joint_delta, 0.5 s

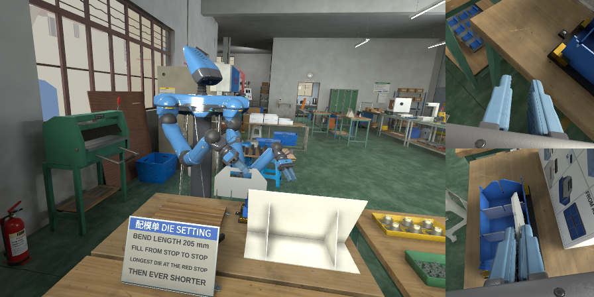R joints -31 55 74 35 -93 146, 611 251 1122, 12 73 -67, 98 -19 -3, 7. L joints 65 6 136 29 -101 156, 355 557 997, 67 31 -68, 42 -91 0, 23. Torso joints 614. Base. Camera 1745 104 1484, -97 3 -22, 2 100 4

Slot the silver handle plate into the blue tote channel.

R396589330433624524493 L501500500501500500500 B500500500
